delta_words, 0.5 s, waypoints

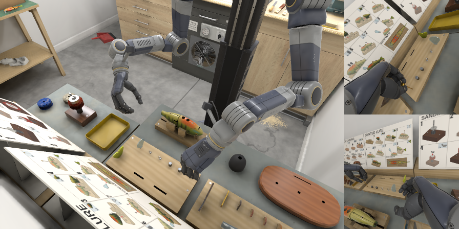R -133 583 560, 62 67 -41, -55 0 -84, 38, tips 15 20 124, 21 73 125, 4 73 125, -13 74 121, -28 76 110. L 73 619 319, 0 100 -1, 89 1 45, 3, tips 16 -36 125, 21 -56 125, 3 -54 127, -12 -48 122, -28 -51 110. Base. Camera 1569, 1 75 66, 100 -2 0

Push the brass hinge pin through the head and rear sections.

R right 0 open 1t500500500m500500500r500499500l500500500 L left 13 up 62 away 52 cw 1 close 3t500494498i499503499m501505497r500500500l500500500 B500500500
